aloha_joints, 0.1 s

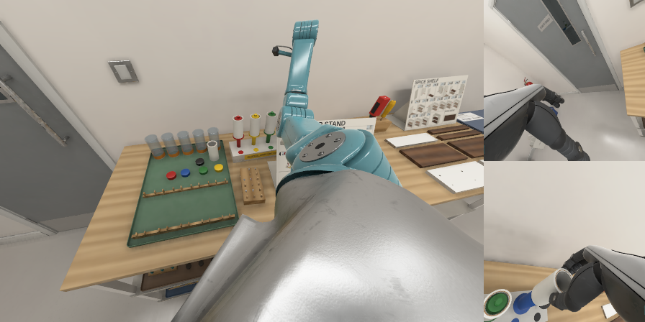R joints 46 54 46 72 -14 -99 9, 270 -798 339, 0 0 -100, 12 -99 0, 42, tips 15 19 124, 21 75 125, 4 75 124. L joints 105 56 -50 98 78 -109 35, 458 334 529, 0 0 -100, -100 0 0, 96, tips 15 12 123, 21 -106 124, 4 -106 125. Torso joints 419. Base. Head -58 46. Camera 78 -69 617, 37 -59 -72, -85 -53 0
[1.824, 0.974, -0.875, 1.705, 1.358, -1.910, 0.608, 1.00, 0.015, 0.012, 0.123, 0.021, -0.106, 0.124, 0.004, -0.106, 0.125, 0.807, 0.935, 0.794, 1.252, -0.249, -1.733, 0.165, 0.43, 0.015, 0.019, 0.124, 0.021, 0.075, 0.125, 0.004, 0.075, 0.124, 0.419, 0.000, 0.000, 0.000, -1.015, 0.799]

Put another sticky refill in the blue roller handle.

[1.824, 0.975, -0.875, 1.705, 1.358, -1.909, 0.608, 1.00, 0.015, 0.012, 0.123, 0.021, -0.106, 0.124, 0.004, -0.106, 0.125, 0.795, 0.926, 0.809, 1.259, -0.248, -1.728, 0.164, 0.28, 0.018, 0.044, 0.118, 0.020, 0.057, 0.121, 0.004, 0.068, 0.123, 0.419, 0.000, 0.000, 0.000, -1.014, 0.799]
